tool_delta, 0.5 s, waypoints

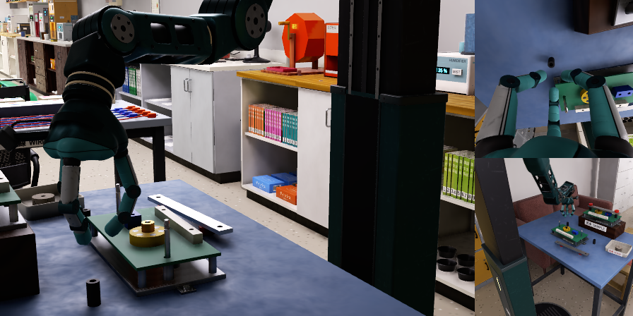R -184 260 792, 1 100 1, 24 -1 97, 29, tips 0 -23 153, 20 11 153, -20 11 153. Base. Camera 1202, 0 21 98, 100 1 0

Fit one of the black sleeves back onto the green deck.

R502493545501501517499t500500500i500500500m500500500 B500500500
